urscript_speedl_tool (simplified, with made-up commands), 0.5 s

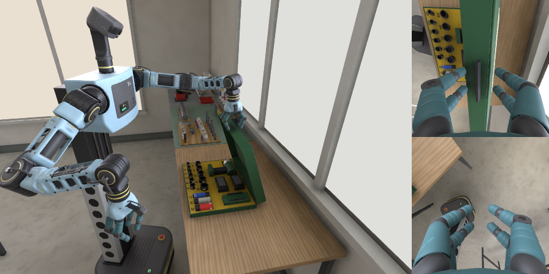R -243 552 477, 0 100 0, -46 0 -89, 24, tips 18 -20 131, 19 21 131, -19 20 131, -19 -20 131. L 134 453 1022, 6 100 1, 98 -6 18, 48, tips 19 32 131, 19 -32 131, -19 -32 131, -19 32 131. Base. Camera 812, 0 45 89, 100 1 0

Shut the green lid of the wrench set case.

right: speedl(in_tool([0.000, 0.000, 0.000, 0.00, 0.00, 0.00]), a=5)
right: rq_move(200)
right: set_thumb([0.000, 0.000, 0.000])
right: set_index([0.000, 0.000, 0.000])
right: set_middle([0.000, 0.000, 0.000])
right: set_ring([0.000, 0.000, 0.000])
left: speedl(in_tool([0.000, -0.150, 0.049, -0.28, 0.00, -0.01]), a=5)
left: rq_move(146)
left: set_thumb([0.000, 0.000, 0.000])
left: set_index([0.000, 0.000, 0.000])
left: set_middle([0.000, 0.000, 0.000])
left: set_ring([0.000, 0.000, 0.000])
set_base([0.000, 0.000, 0.000])
